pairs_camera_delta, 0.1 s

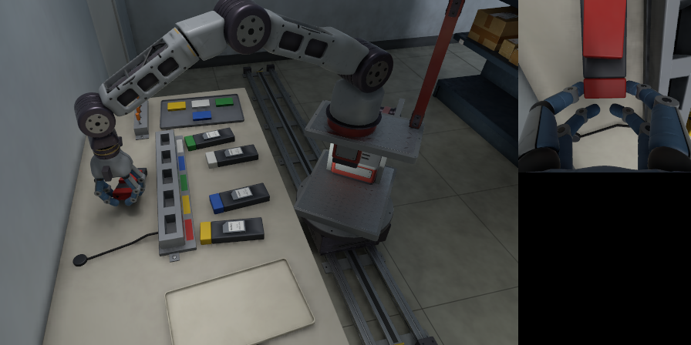R -355 63 959, 0 75 66, 100 -6 7, 52, tips 19 -33 147, 18 35 147, -18 15 143, -18 -15 143. Base. Camera 744, 0 -75 -66

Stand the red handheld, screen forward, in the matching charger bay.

position x=+0 y=-31 z=-27 rotation rx=+0.1 ry=+0.0 rz=+0.0 grip=-15 thumb thumb_x=+0 thumb_y=+8 thumb_z=-1 index index_x=+0 index_y=-14 index_z=-2 middle middle_x=+0 middle_y=+7 middle_z=+2 ring ring_x=+0 ring_y=-7 ring_z=+2 | base forward=+0 left=+0 turn_left=+0.0
